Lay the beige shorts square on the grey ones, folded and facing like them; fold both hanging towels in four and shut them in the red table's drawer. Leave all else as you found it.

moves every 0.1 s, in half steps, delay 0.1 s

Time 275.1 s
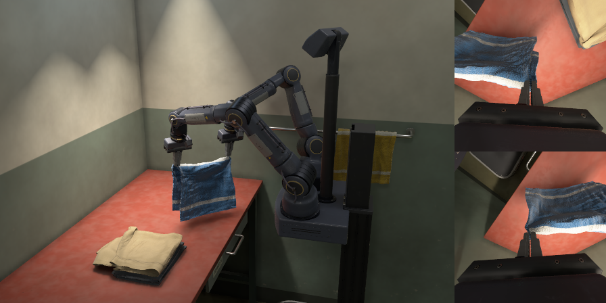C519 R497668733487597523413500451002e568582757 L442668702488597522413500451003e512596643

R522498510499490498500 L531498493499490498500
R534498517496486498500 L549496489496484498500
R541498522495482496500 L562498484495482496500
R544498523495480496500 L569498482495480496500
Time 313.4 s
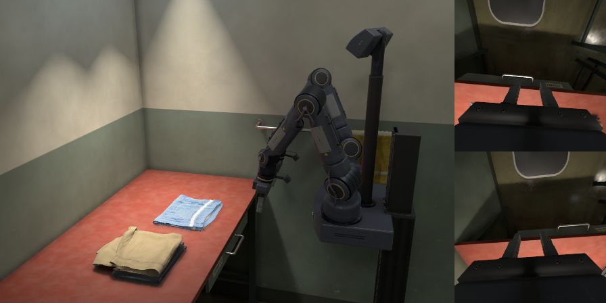C519 R551704731486599504473500404041e603585751 L532704664486599504473500404040e572584627

hold
hold
hold
hold
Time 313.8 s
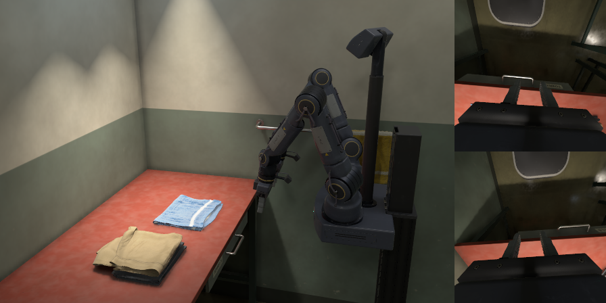C519 R550704731487599503473500404041e603585751 L531704664487599504473500404040e572584627

hold
hold
hold
L499506503504496502500
L499514505509490504500
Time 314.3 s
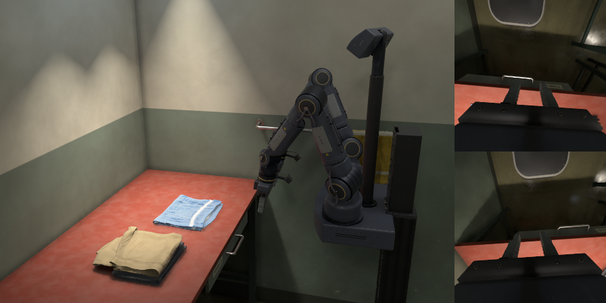C519 R550704731487599503473500404041e603585751 L531704664486599504474500404040e572584627

L497524511516484507500
L494530513520480509500
L493532516522478510500
L491532517522478510500
